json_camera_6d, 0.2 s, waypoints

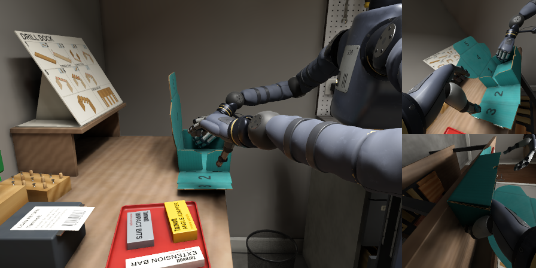R -4 36 1118, -72 64 28, -8 32 -94, 6, tips 12 36 124, 21 56 124, 4 57 124, -13 57 121, -28 59 109. L 25 32 739, -34 62 71, 44 77 -47, 82, tips 15 2 124, 21 -95 125, 4 -95 126, -13 -96 122, -28 -95 107. Base. Camera 339, 0 -96 -27
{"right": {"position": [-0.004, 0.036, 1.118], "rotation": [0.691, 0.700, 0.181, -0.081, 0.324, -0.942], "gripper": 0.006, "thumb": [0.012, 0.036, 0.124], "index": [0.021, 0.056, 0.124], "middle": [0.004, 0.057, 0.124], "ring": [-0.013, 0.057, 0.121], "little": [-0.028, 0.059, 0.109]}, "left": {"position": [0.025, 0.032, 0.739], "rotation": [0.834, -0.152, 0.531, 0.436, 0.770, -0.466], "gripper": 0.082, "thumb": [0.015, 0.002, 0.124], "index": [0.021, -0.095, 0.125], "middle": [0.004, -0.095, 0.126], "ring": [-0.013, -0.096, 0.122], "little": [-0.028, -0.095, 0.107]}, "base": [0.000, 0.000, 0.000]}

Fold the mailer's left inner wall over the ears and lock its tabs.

{"right": {"position": [-0.004, 0.047, 1.121], "rotation": [0.669, 0.718, 0.191, -0.079, 0.324, -0.943], "gripper": 0.000, "thumb": [0.016, 0.050, 0.119], "index": [0.021, 0.052, 0.123], "middle": [0.004, 0.056, 0.124], "ring": [-0.013, 0.055, 0.121], "little": [-0.027, 0.058, 0.109]}, "left": {"position": [0.025, 0.041, 0.741], "rotation": [0.839, -0.150, 0.524, 0.431, 0.771, -0.469], "gripper": 0.090, "thumb": [0.015, 0.007, 0.124], "index": [0.021, -0.100, 0.125], "middle": [0.004, -0.100, 0.126], "ring": [-0.013, -0.101, 0.122], "little": [-0.028, -0.100, 0.105]}, "base": [0.000, 0.000, 0.000]}
